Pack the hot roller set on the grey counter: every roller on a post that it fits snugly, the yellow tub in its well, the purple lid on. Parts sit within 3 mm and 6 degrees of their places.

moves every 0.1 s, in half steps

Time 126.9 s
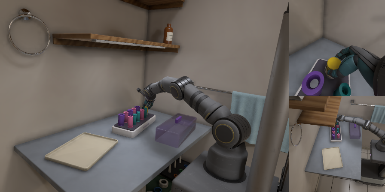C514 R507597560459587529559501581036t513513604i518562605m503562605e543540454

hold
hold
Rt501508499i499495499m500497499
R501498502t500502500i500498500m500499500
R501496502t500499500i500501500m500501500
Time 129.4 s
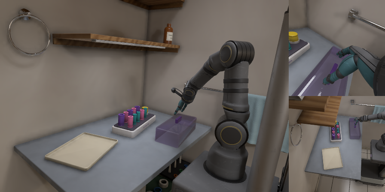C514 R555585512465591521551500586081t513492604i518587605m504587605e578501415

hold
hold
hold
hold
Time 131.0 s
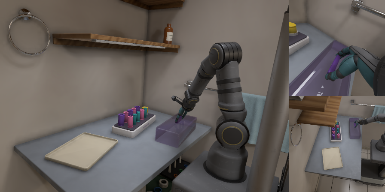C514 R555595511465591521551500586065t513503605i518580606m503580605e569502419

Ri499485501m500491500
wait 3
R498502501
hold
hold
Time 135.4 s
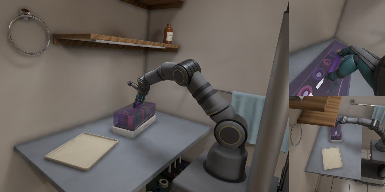C514 R493583532462591517541500591065t513502605i518580606m503580606e541520433

R500516500
hold
hold
R503502501
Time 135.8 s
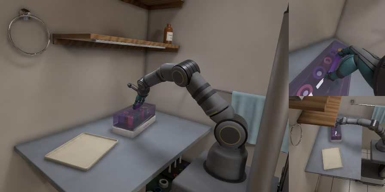C514 R493585532462591518541499591065t513502605i518580606m503580606e541521433

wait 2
Rt501517500i500490501m500494500
R500500500t500506500i500497500m500498500
R500498500t500499500i500501500m500501500
R500496500
R500494500t500499500i500502500m500502500
R500490500t500498500i500502500m500503500
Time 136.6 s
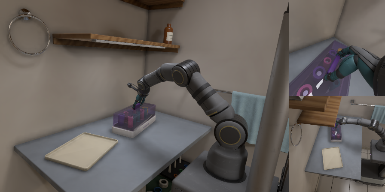C514 R493584531462591518541500591070t514500605i518582606m504582606e541521433

R502472499t500498500i500502500
R504448495t500497500
R514414483t499492499i500504499m500506500
R524388469501500502500t499492499i500505499
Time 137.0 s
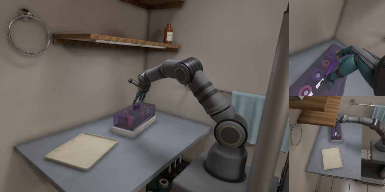C514 R494576530462591518541500591080t513493604i518586605m504587606e543518432

R539380447
R552388428500500504500
R561408416
R563428411500500504500t500499500
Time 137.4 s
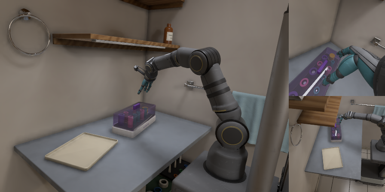C514 R502558519460590518541500591081t513490603i518588605m503589606e554508423

R558448418
R551464427
R544478442
R532484455500500500500
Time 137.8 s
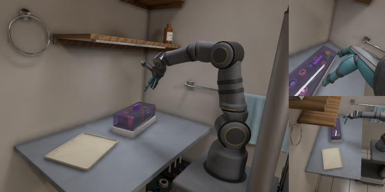C514 R510552508459589519541500591081t513489603i518588605m503589606e569501415

R521492472
hold
hold
R500500500
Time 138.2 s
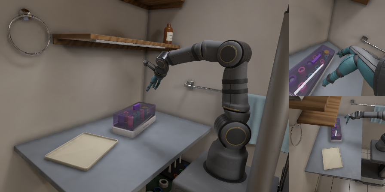C514 R512552505459589519541500591081t513489603i518588605m503589606e574501413

hold
hold
hold
hold
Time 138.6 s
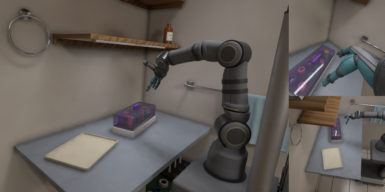C514 R512552505459589519541500591081t513489603i518588605m503589606e574501413

R501498502
hold
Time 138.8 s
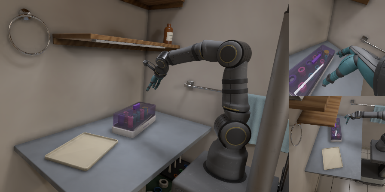C514 R512551505459589519541500591081t513489603i518588605m503589606e574501413

hold
hold
hold
hold
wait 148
done
